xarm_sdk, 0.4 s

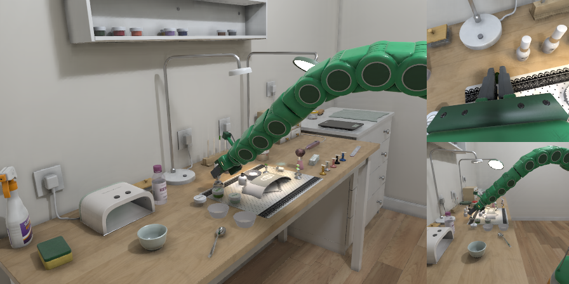R 743 602 58, 58 50 -64, 66 -75 1, 10. Camera -438 663 511, 96 -5 -27, -6 -100 -4
arm.set_servo_cartesian([743.2, 601.7, 57.5, 179.5, -50.2, 41.3])
arm.set_gripper_position(90)

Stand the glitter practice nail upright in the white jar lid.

arm.set_servo_cartesian([743.6, 599.3, 55.2, 179.6, -50.5, 41.6])
arm.set_gripper_position(74)
